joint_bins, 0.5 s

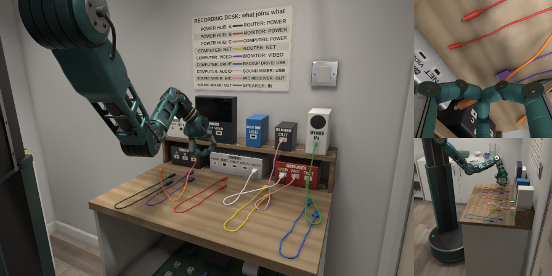R joints -68 33 81 -43 -93 -108, 357 450 102, 12 14 -98, -98 20 -10, 2, tips 0 -11 137, 6 3 134, -9 5 137. Torso joints 681. Base. Camera 213 -501 430, 17 95 -26, 98 -18 -2

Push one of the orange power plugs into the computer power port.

134 144 53 128 175 160 0 128 128 128 127 128 127 128 128 128 128 128 128 128
